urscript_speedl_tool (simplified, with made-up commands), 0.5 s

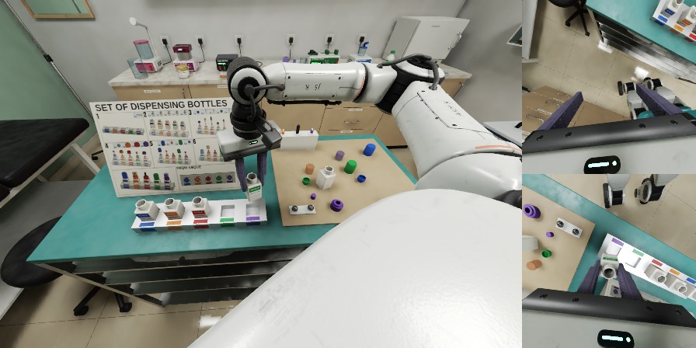R -24 360 313, 0 100 0, -93 0 -38, 39. L -404 235 -52, 0 100 0, 81 0 59, 128. Base. Head -36 46. Camera 485, 0 72 69, 100 0 0

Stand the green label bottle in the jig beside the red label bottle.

right: speedl(in_tool([0.000, 0.145, 0.041, 0.00, 0.01, 0.58]), a=5)
right: rq_move(184)
left: speedl(in_tool([0.000, 0.000, 0.000, 0.00, 0.00, 0.00]), a=5)
left: rq_move(0)
set_base([0.000, 0.000, 0.000])
set_head([0.00, 0.00])
